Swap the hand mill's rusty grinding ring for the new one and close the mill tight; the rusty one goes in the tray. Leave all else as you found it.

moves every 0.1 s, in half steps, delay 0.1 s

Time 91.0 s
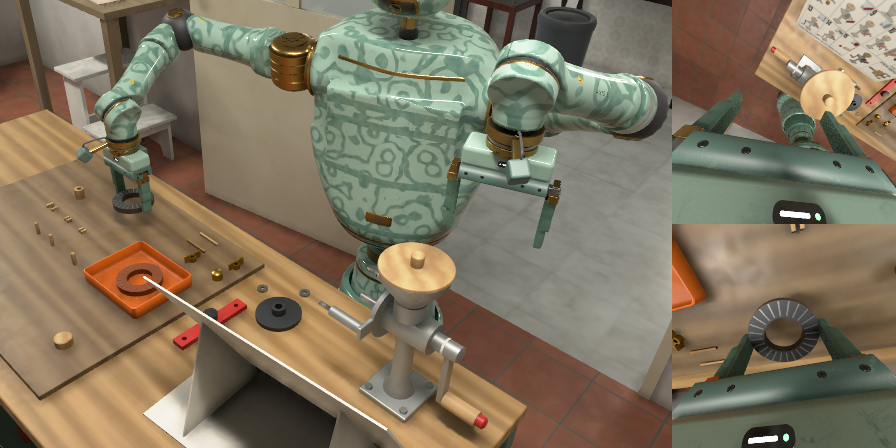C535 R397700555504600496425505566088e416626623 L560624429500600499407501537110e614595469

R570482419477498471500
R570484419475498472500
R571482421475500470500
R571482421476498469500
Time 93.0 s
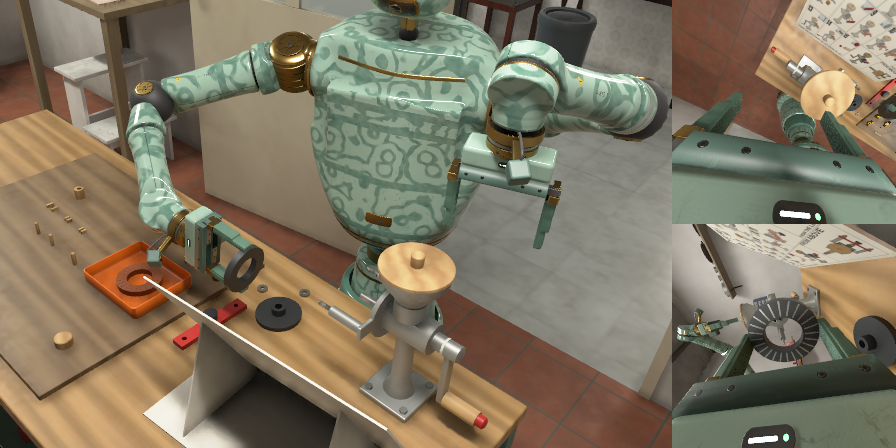C535 R471679470580510441492600506088e410650568 L560625428500600500407501537110e614596469

R516492483493500492500
R505496496
hold
hold
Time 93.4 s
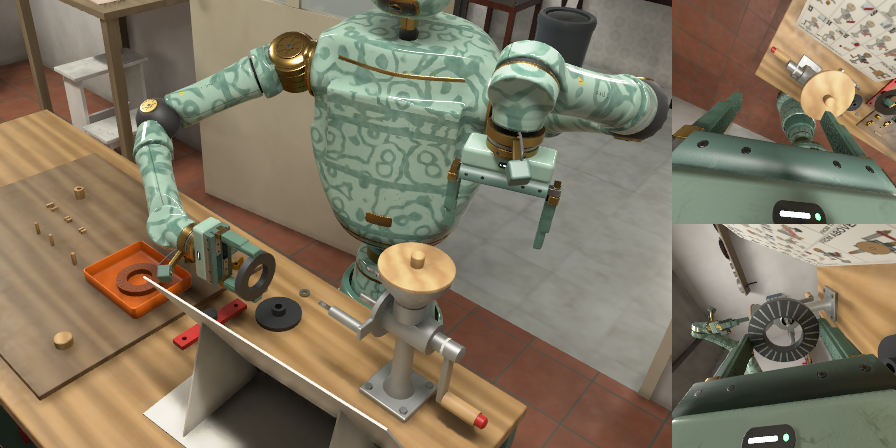C535 R475677465580501440499600500088e413655564 L560625429500600500407500537110e614596469

hold
R502498501498500499500
B499503499
B496510496
B492519492
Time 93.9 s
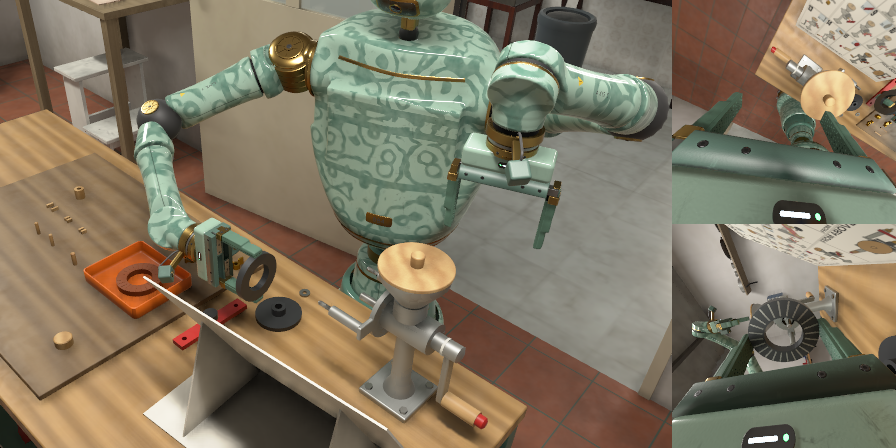C535 R475677465580500440500600500088e414656564 L560625428501600500407501537110e614596469

B488529489
B485536487
B483540485
B483540485
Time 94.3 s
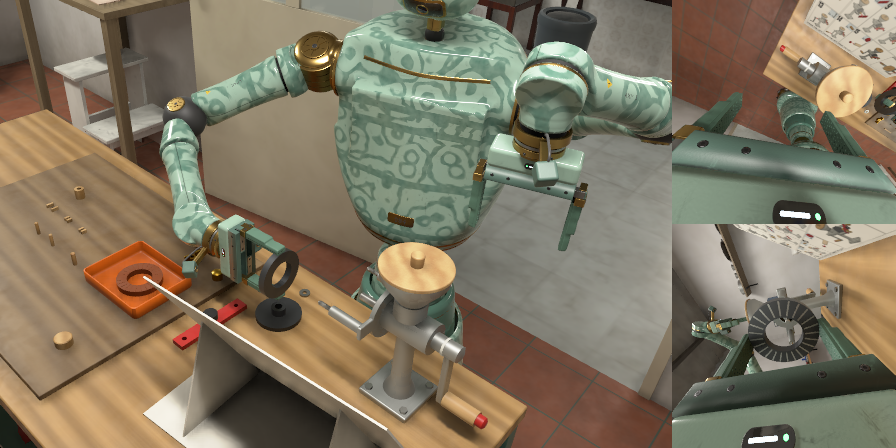C535 R486677467578500437499600500088e426656568 L570625428500600500409501541110e623596467

B485537486
R498498501 B487532488
B490525490
B494515494
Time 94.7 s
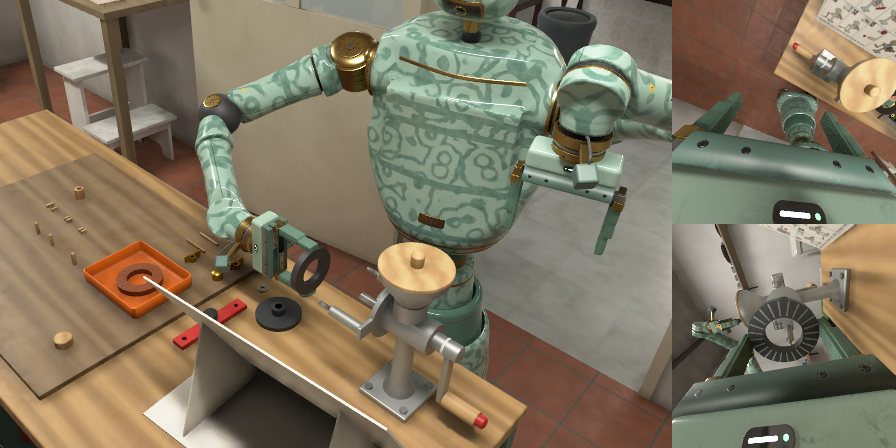C535 R499677470575500434499600500088e444656573 L581625427500600500410500544110e637596464

hold
hold
hold
hold
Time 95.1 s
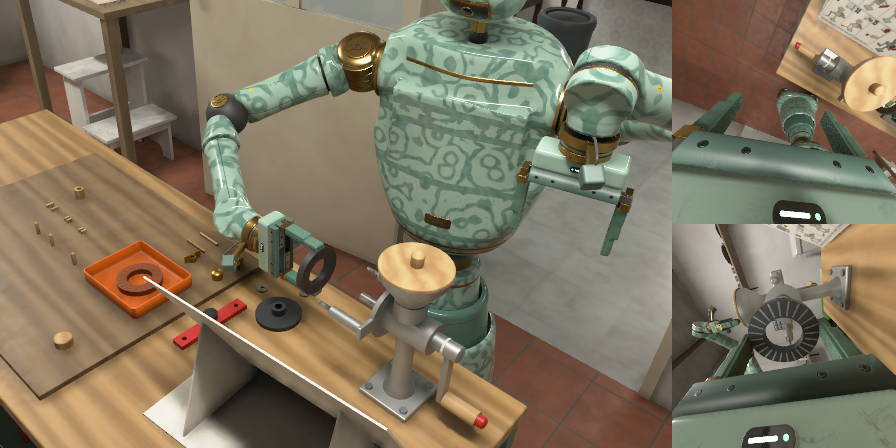C535 R500678470575500434500600500088e448656574 L582625427500600500411501545110e640596463

hold
hold
hold
hold
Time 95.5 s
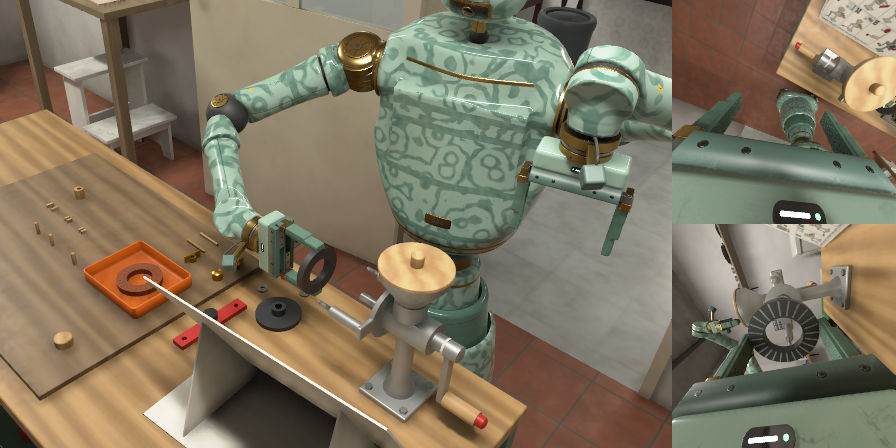C535 R501677470575500434499600500088e448656574 L582625427500600500411500545110e639596463

hold
hold
Re504512505
Re511528509
Re514538513
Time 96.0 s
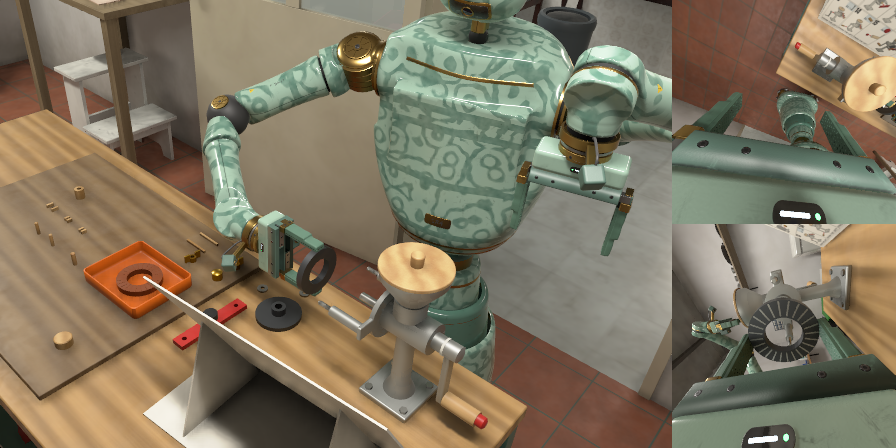C535 R501677470575500434499600500088e448657575 L582625427500600500411500545110e639596463

Re518542511
Re520544511
Re524542510
Re526544509
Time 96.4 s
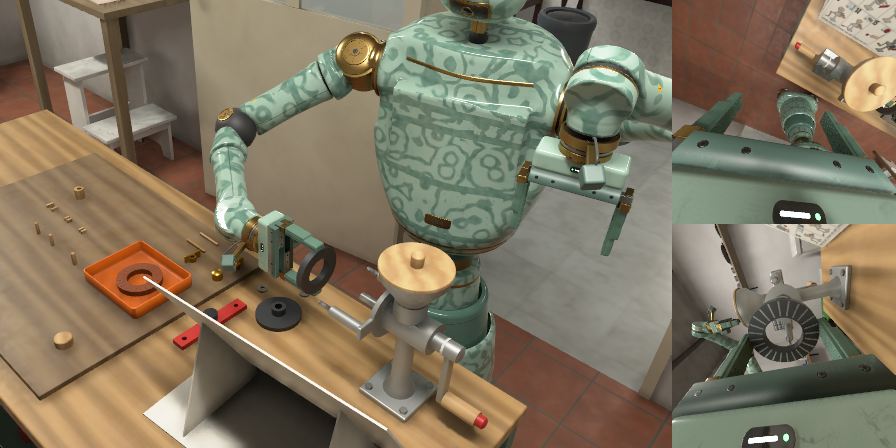C535 R501678470575501434499600500088e452665577 L582625427500600500411500545110e639596463

Re529544506
R501498502499500498500e531546506
Re521530502
hold
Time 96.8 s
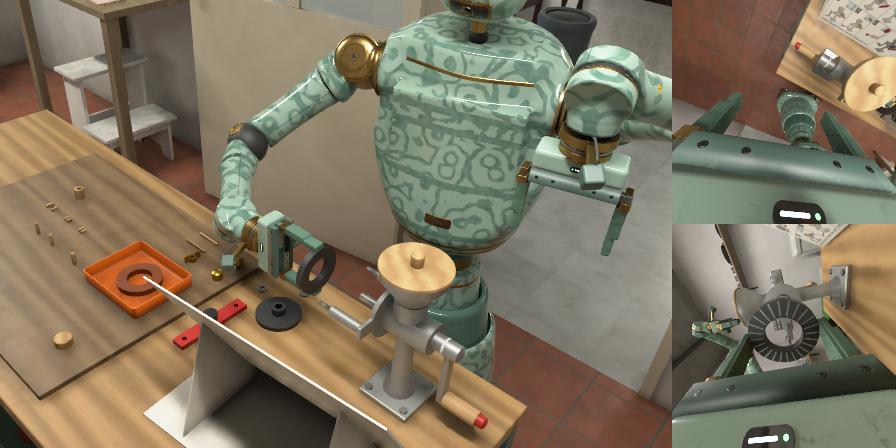C535 R501678470575501434499600500088e458675579 L582625427500600500411500545110e639596463

hold
R514496492
R529494479
R546494466
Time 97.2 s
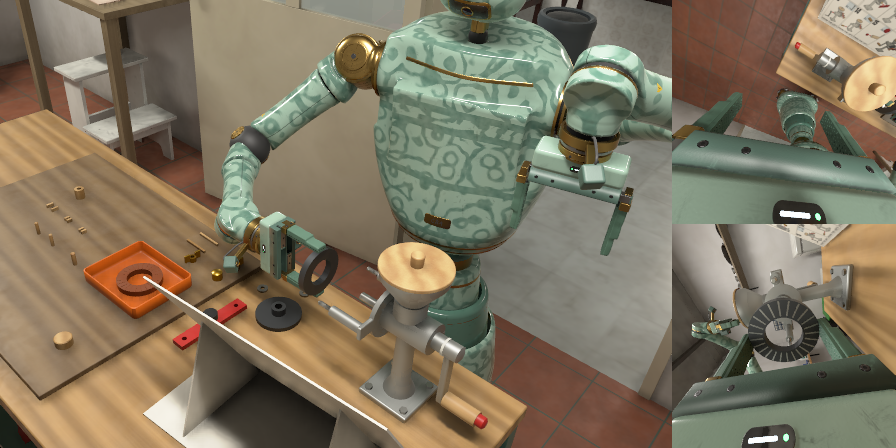C535 R503677469575500434500600500088e459676578 L582625427500600499411501545110e639596463

R557494454
R561496451500502500500
R559496452
R557496452
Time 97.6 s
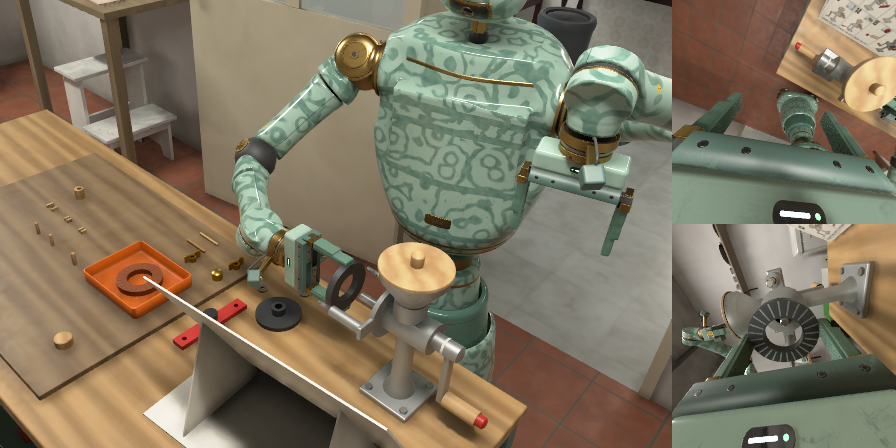C535 R515677459575500433500600500088e463678568 L582625427500600500411501545110e639596463

R554496455
R540498467
R525498480
R517496487
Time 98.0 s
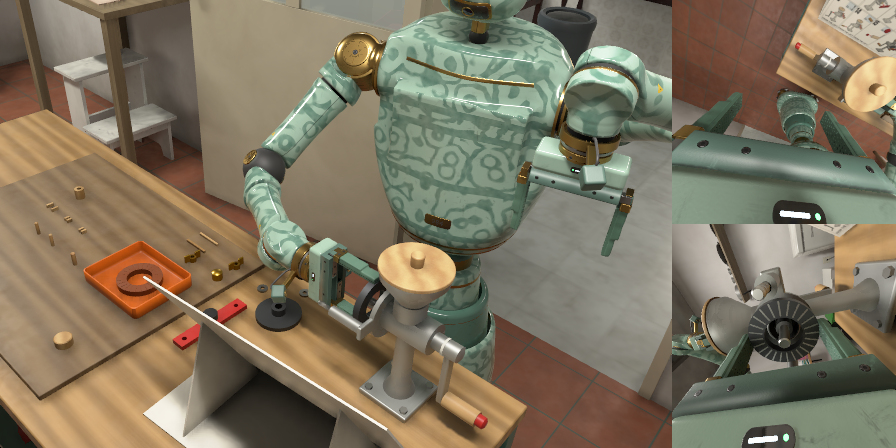C535 R525677450575500433499600500088e469679558 L582625427500600500411500545110e639596463

R515496487
R516498489
R514498492
R507496496
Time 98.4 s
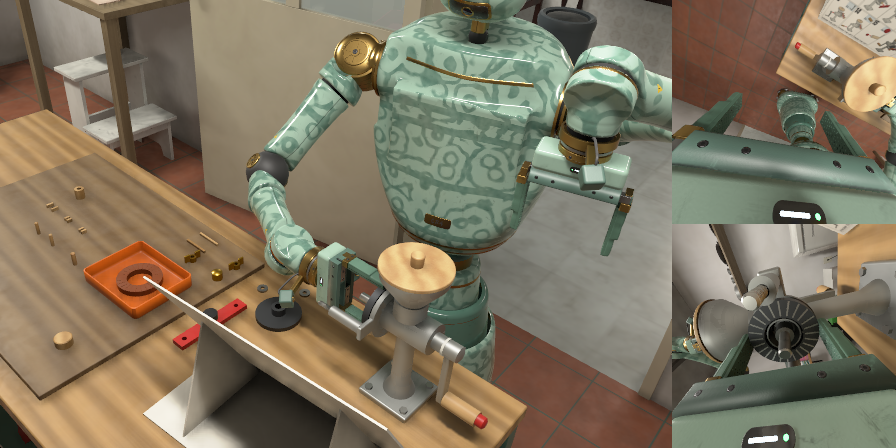C535 R528677447574500433499600500088e471679554 L582625427500600500411500545110e639596463

R504496499
hold
hold
R504498499500500500514
hold
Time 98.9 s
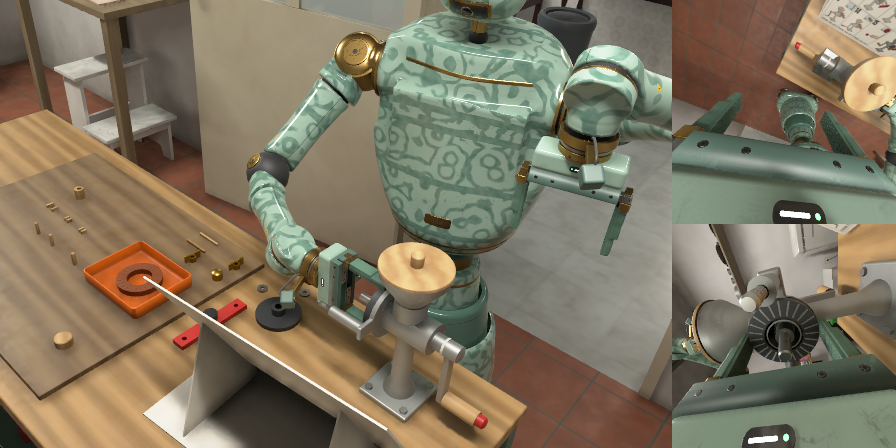C535 R528677447574500433499600500088e472679553 L582625427500600500411501545110e639596463

hold
hold
R492500509
R479500521
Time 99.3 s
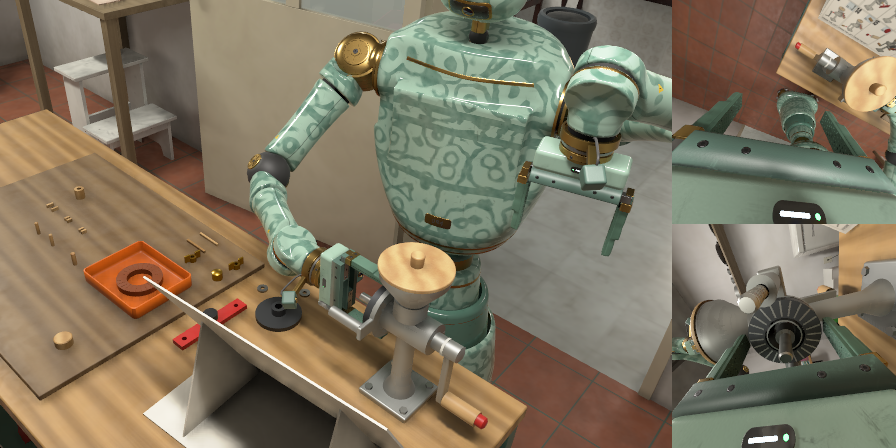C535 R529677446574500433500600500102e472679553 L582625427500600500411500545110e639596463

R465504531504500505500
R454512541513498515500
R455518538519498522500
R463522532522500525500
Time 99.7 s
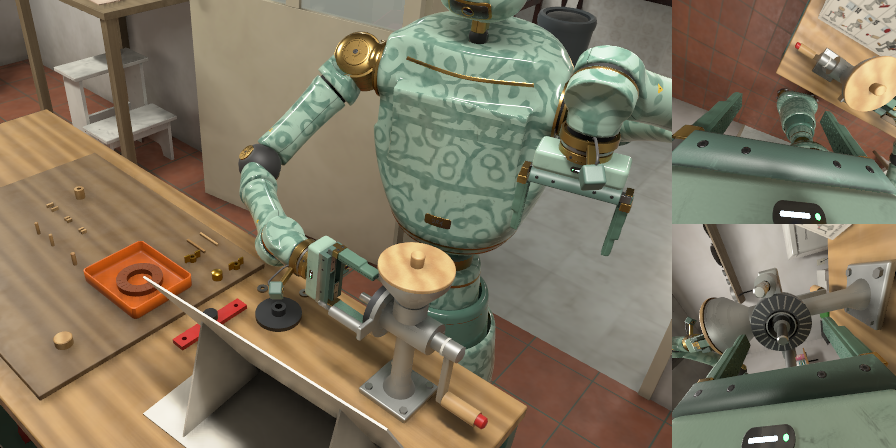C535 R521678452574507434494600505102e465675559 L582625427500600500411500545110e639596463

R470522525522500527500
R471522523522498527500
R471524523524498526500
R470522525524500526500
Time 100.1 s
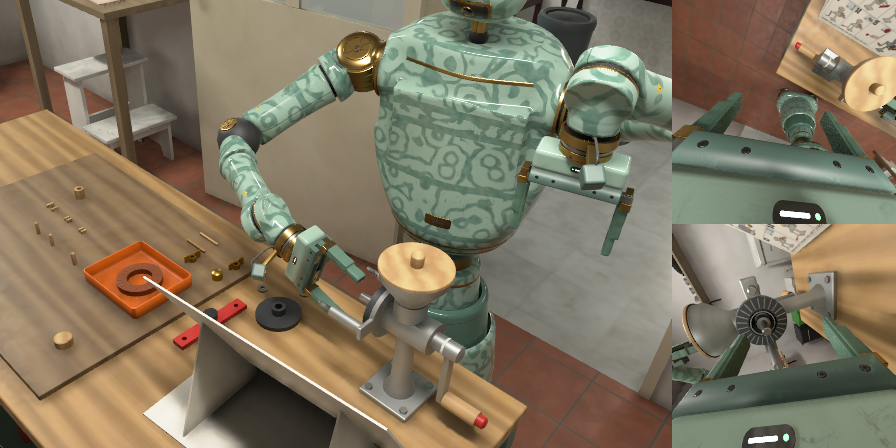C535 R515683458571529436477596519102e454662562 L582625427500600500411500545110e639596463

R468522526524500526500
R470522525522500527500
R470522525522500527500
R468520526524500526500
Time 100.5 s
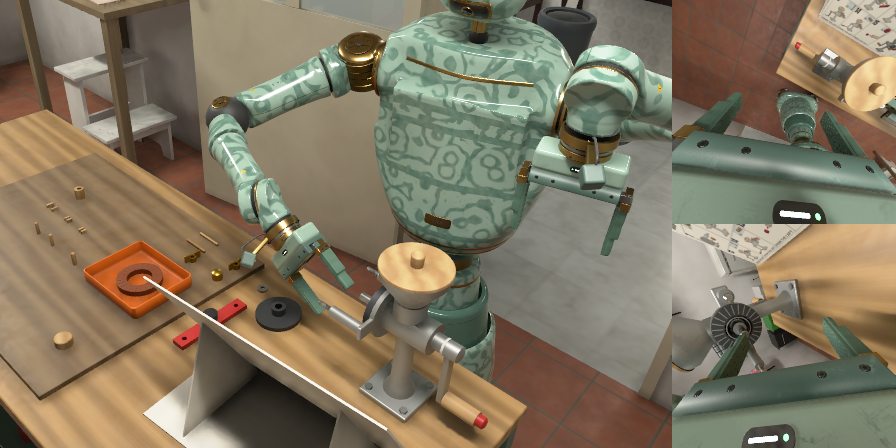C535 R507689464561557445458582537102e450651562 L582625427500600500411500545110e639596463

R468520526524498526500
R468520526524498526500
R468520526523500529500
R468518526523500529500
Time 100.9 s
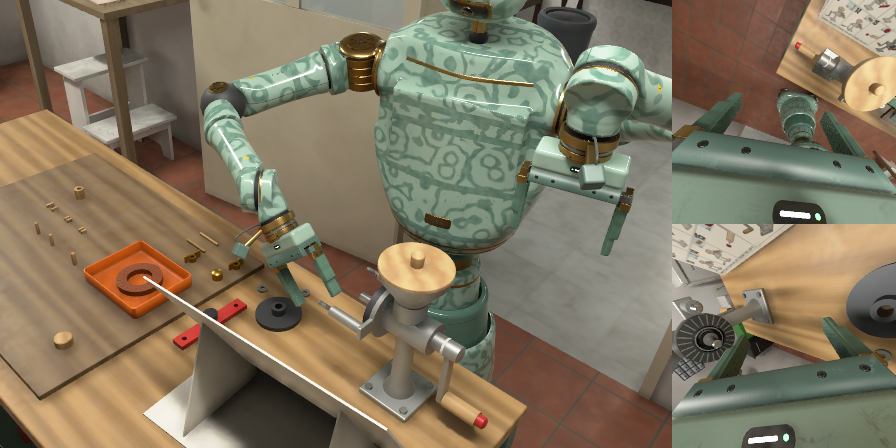C535 R501693469550575456444567549102e448642560 L582625427500600500411500545110e639596463

R468518526524500526500
R468518526524500526500
R469518528524500526500
R467518529524500526500
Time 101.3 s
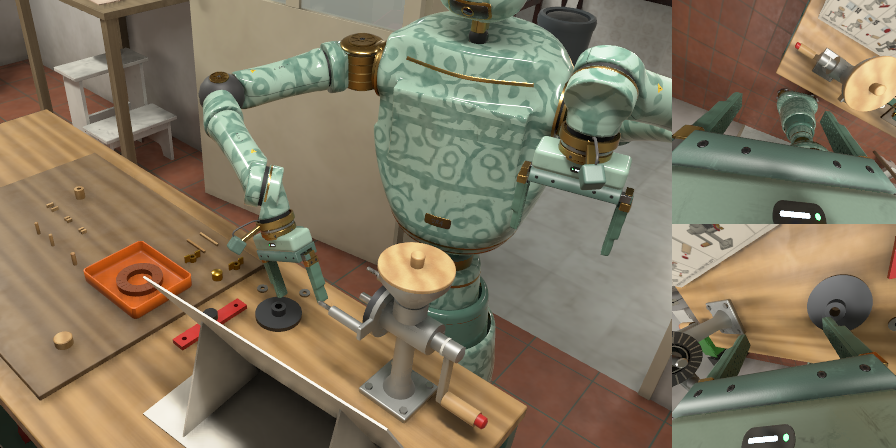C535 R493698475533590471433544560102e449636556 L582625427500600499411500545110e639596463

R466518527522500527500
R468518526522500527500
R473520522522500525500
R482524516519500522500
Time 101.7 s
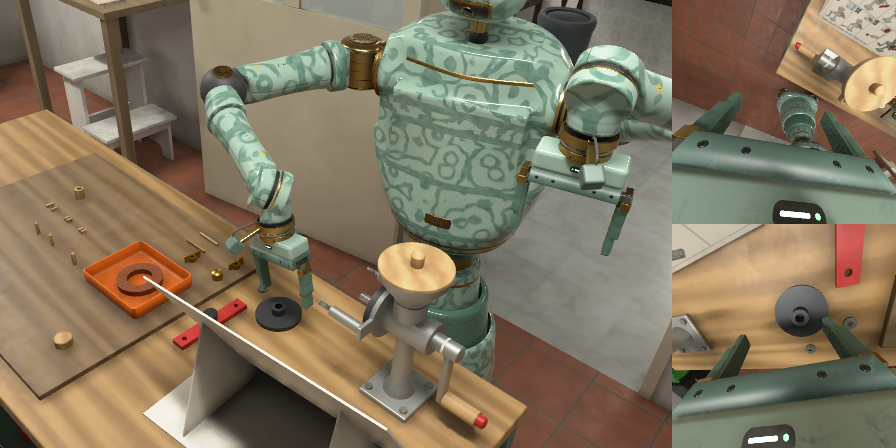C535 R485703482511599490426515566102e451631551 L582625427500600499411501545110e639596463

R492520509513500515500
R497508503506500507500
hold
hold
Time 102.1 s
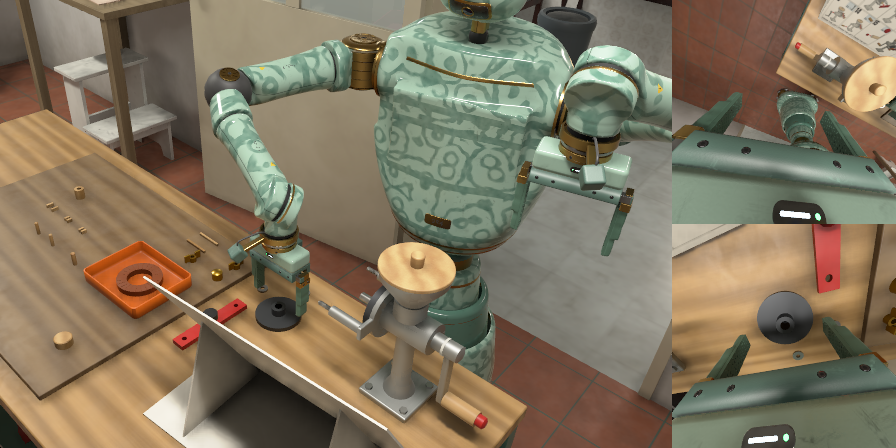C535 R482707484500600500425500567102e454630546 L582625427500600500411500545110e639596463

R502500501
R501506502500498500460
R499516502500498500460
R498524501500500500460
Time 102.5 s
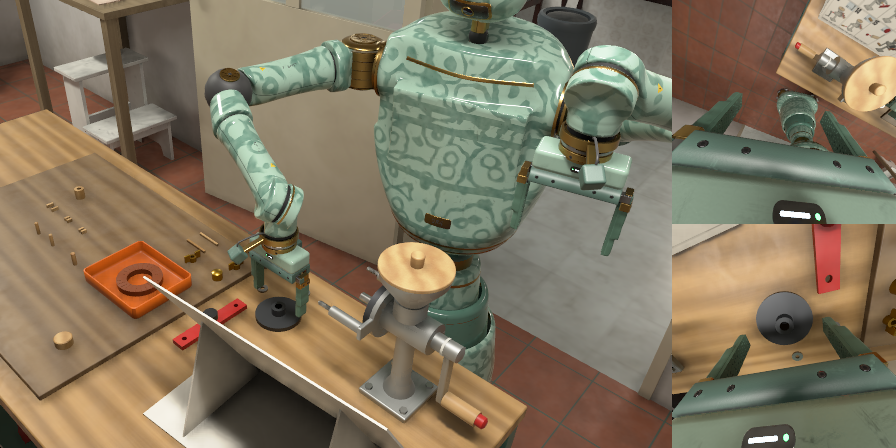C535 R482708484500600500425500566088e454630546 L582625427500600500411500545110e639596463

R498526501500500500472
R500524500
R501518502
R501510502
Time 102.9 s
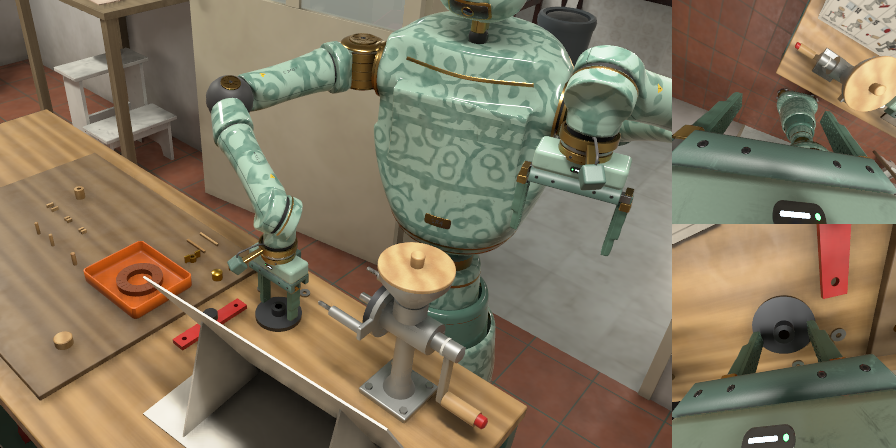C535 R482713484500600501425500566062e454633545 L582625427500600500411500545110e639596463

hold
hold
hold
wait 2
R500498500500502500460
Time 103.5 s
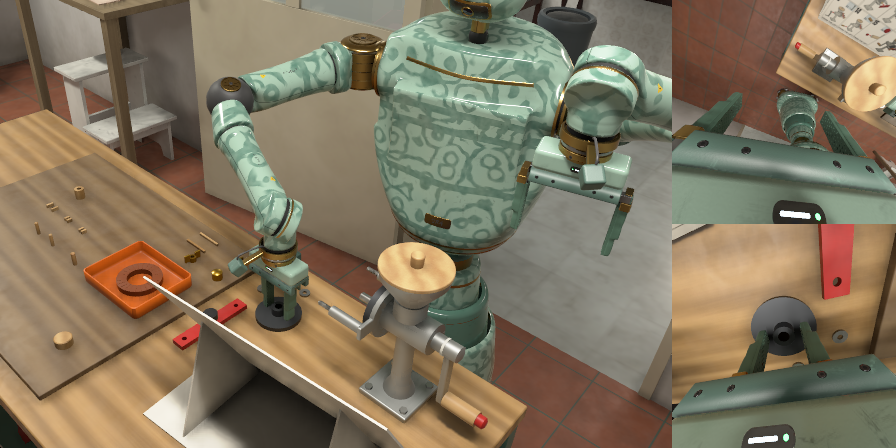C535 R482714484500600501425500566044e454634545 L582625427500600500411500545110e639596463

R500500500500502500460
R500500500498500501490
R500500500498500501490
R501488502500500500490
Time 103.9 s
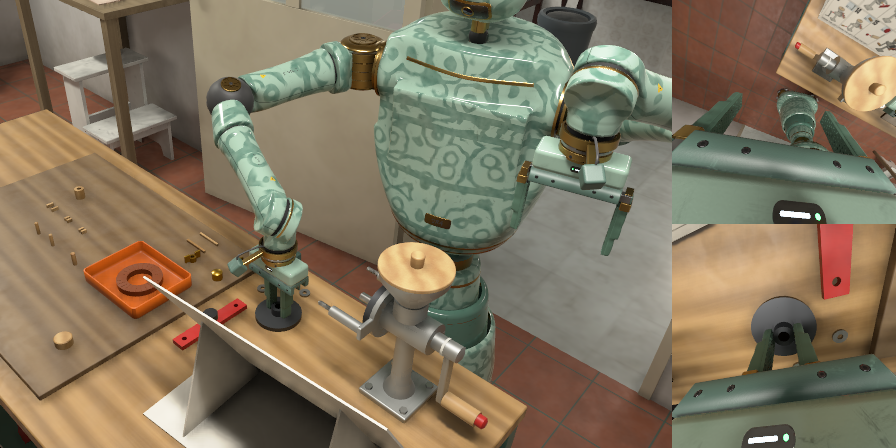C535 R482714484500600500425500567028e454634545 L582625427500600499411500545110e639596463

R501468502
R503448497497500497500
R510432493491500490500
R518438489484500482500
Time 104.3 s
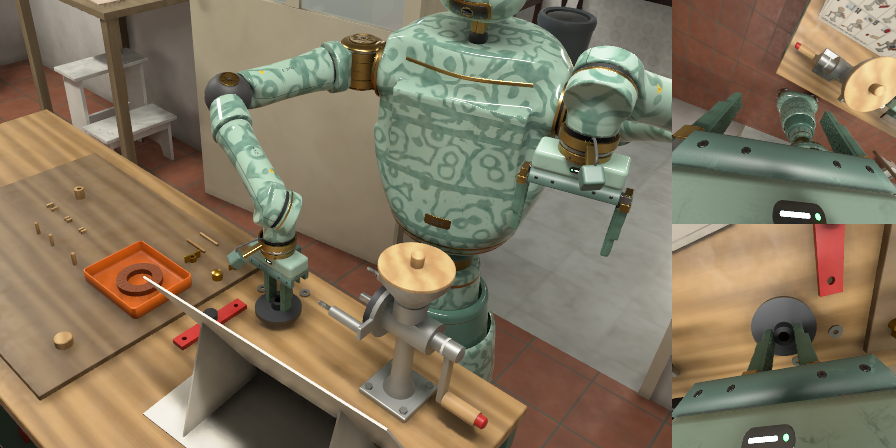C535 R482708484501600500425501567028e453631546 L582625427500600500411500545110e639596463

R523458485479500477500
R525476484476500474500
R524478483475500472500
R524478483475500472500
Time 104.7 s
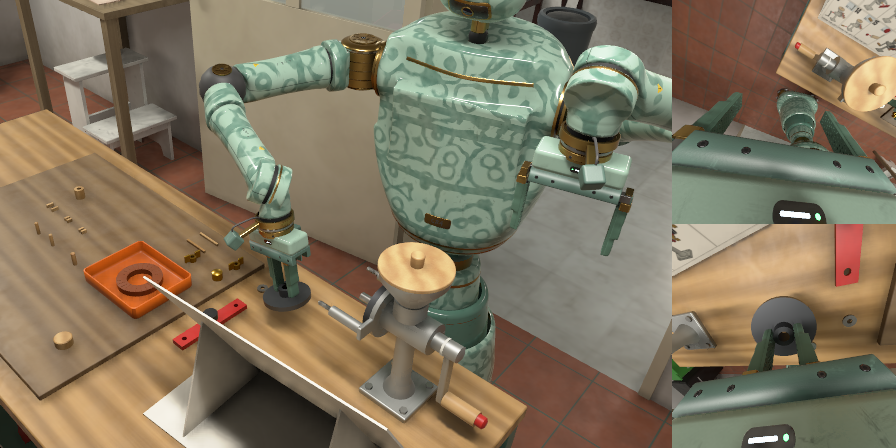C535 R486699480517597484427523565028e449631554 L582625427500600500411500545110e639596463

R526478482475500472500
R527478484475500472500
R525476484475500472500
R523476485475500472500
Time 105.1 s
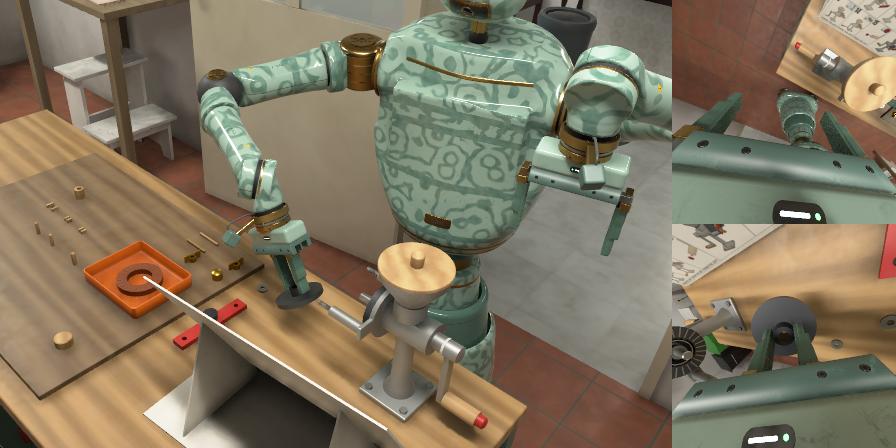C535 R492695476537587467435550558028e447638561 L582625427500600500411500545110e639596463

R525476484475500472500
R525476484473500472500
R525476484473500472500
R523474485475500472500
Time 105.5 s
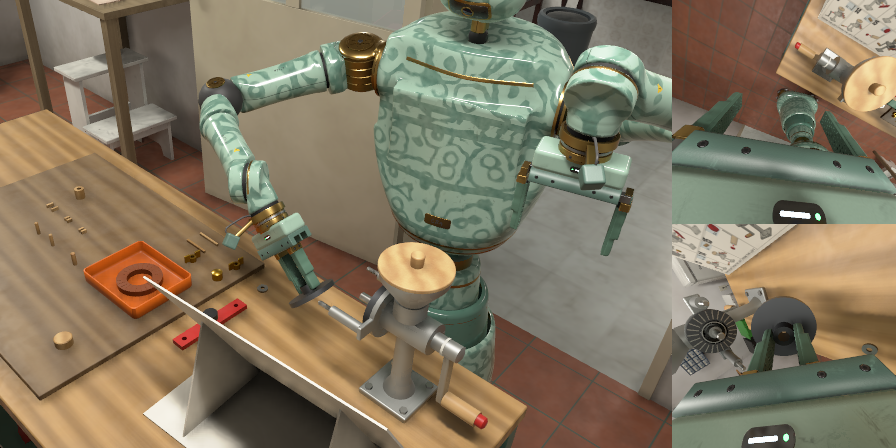C535 R497691473552572454446569548028e446645567 L582625427500600500411500545110e639596463

R523474485475500472500
R523474485475500470500
R523474485475500472500
R521474487475500472500
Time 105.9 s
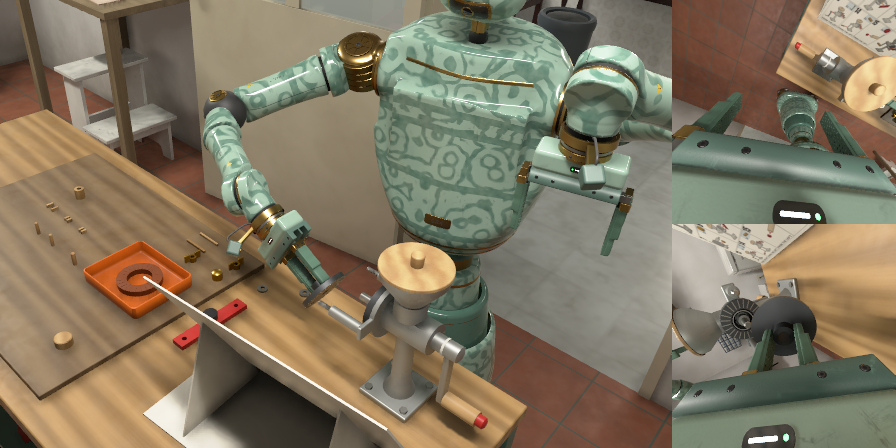C535 R502685469567546441466589530028e448654570 L582625427500600500411500545110e639596463

R521474487475500472500
R526476482475500472500
R534478475475500472500
R538482472479500477500
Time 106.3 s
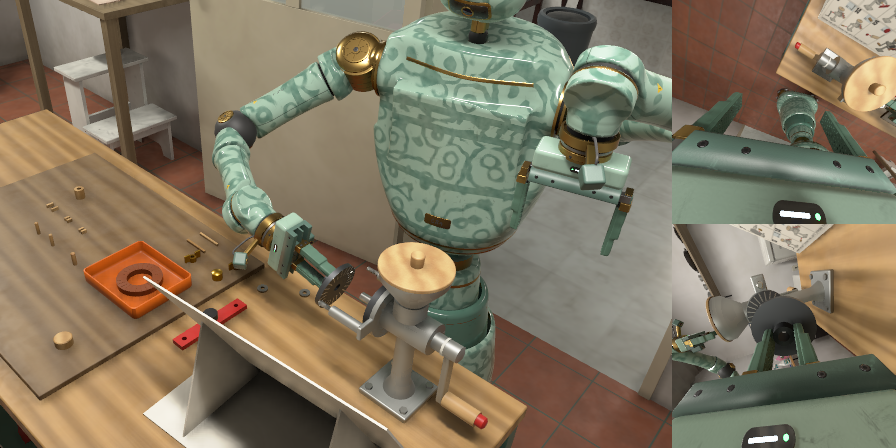C535 R507679465574519435486598512028e454666571 L582625427500600500411500545110e639596463

R535488471485500484500
R525494480491500490500
R512496492
hold
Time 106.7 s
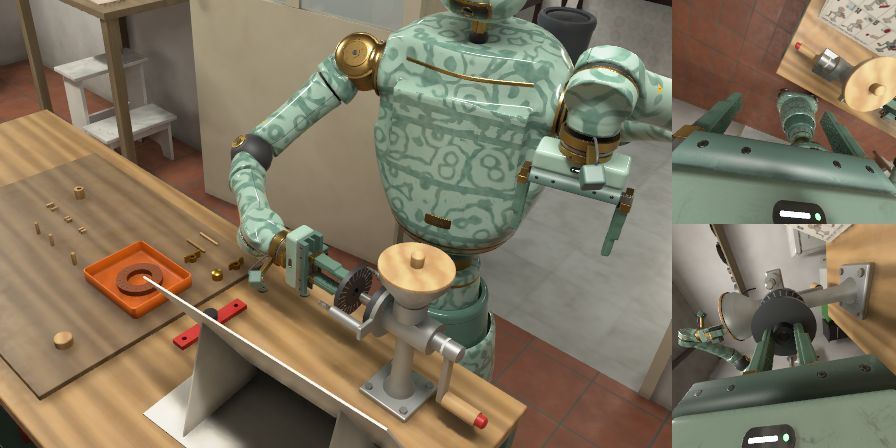C535 R514677459575501434499600500028e462676566 L582625427500600500411500545110e639596463

hold
hold
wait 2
R501496504
hold
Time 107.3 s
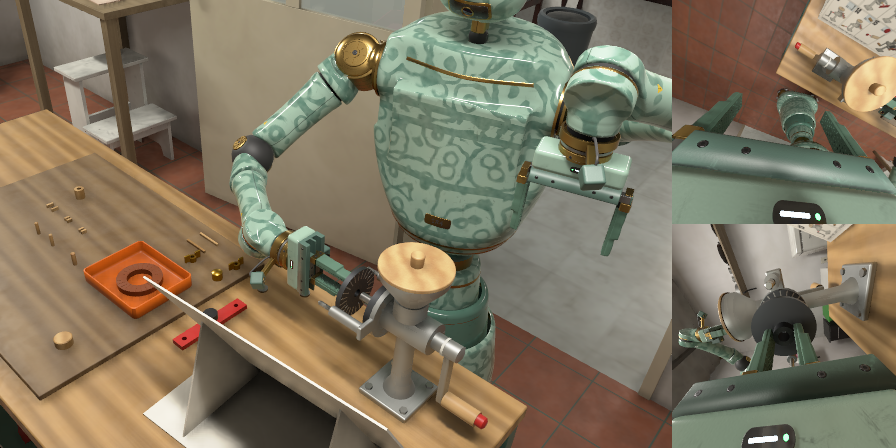C535 R515677458575501434499600500028e462676566 L582625427500600500411500545110e639596463

R502496501
hold
R501496502498500499500
R502496501
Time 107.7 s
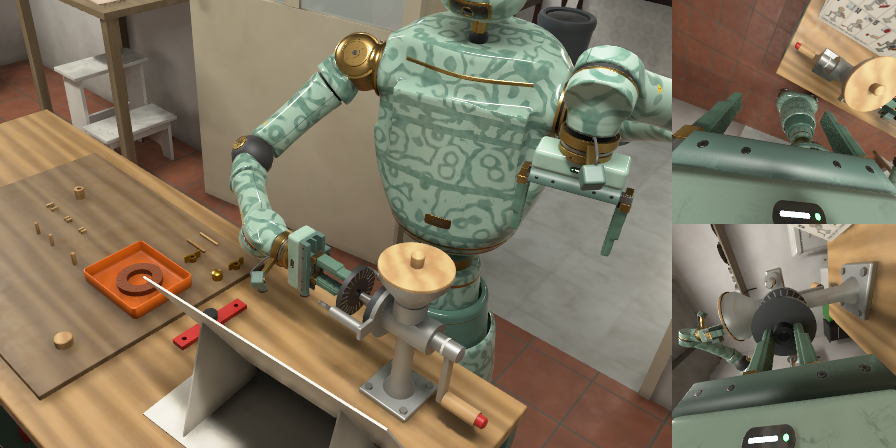C535 R515677459575501434499600500028e462676566 L582625427500600500411500545110e639596463

R507498496
R514498490
R520496484
R524496483
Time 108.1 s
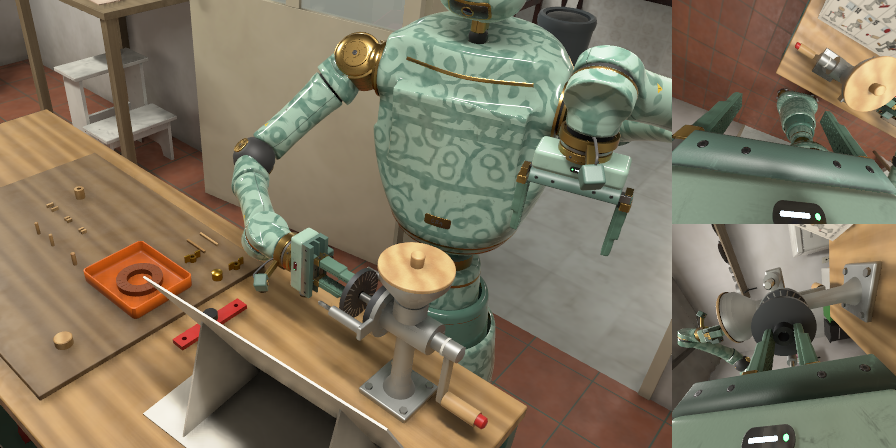C535 R516677457575501434499600500028e463676565 L582625427500600500411500545110e639596463

R527496479
R527496478
R522496483
R518496489
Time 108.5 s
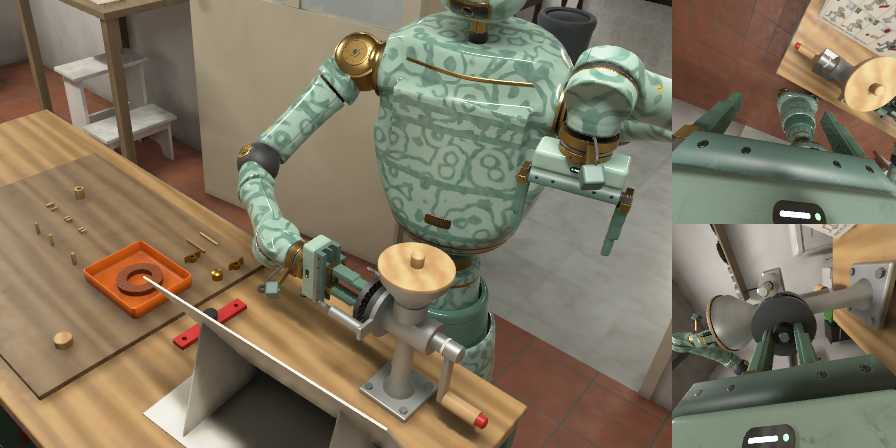C535 R522677452575501434499600500028e466677559 L582625427500600500411500545110e639596463

R511496495
R504496499
hold
hold
R504498499500502500512
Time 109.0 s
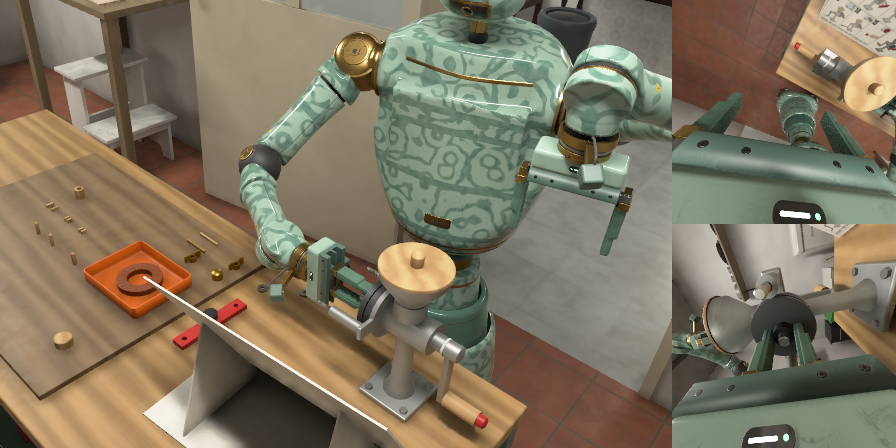C535 R523677451575500434499600500028e467677557 L582625427500600499411501545110e639596463

hold
R504496499500500500500
hold
R492500509
